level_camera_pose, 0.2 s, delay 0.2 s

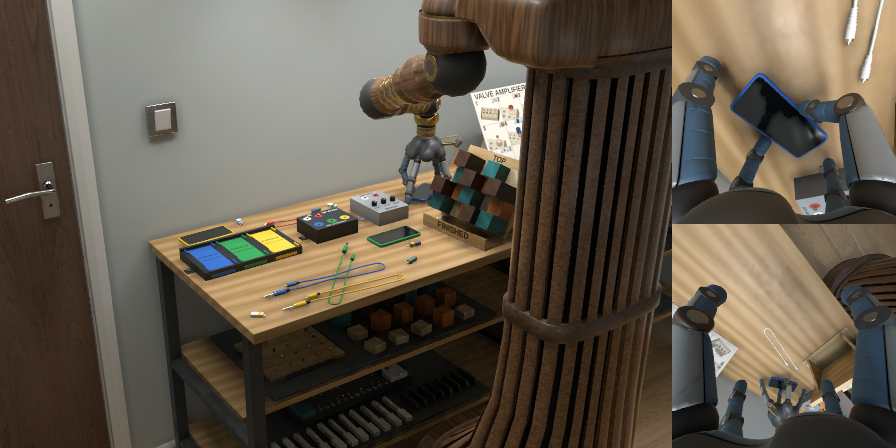R 671 655 2334, 0 100 0, -83 0 -55, 195, tips 0 -110 179, 109 0 179, 0 109 179, -109 0 179. L 273 913 2416, 0 100 0, 86 0 -51, 64, tips 0 41 178, 116 0 177, 0 -43 178, -116 0 177. Base. Camera 938, 0 39 92, 100 1 0
R668664834500600500417500445195t500500500i500500500m500500500r500500500 L568728854500600500586500449064t500500500i500500500m500500500r500500500 B500500500

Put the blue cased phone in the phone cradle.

R668664833500600500417500445195 L563717850501600500588499453049t500486495i500500499m500521492r499500499
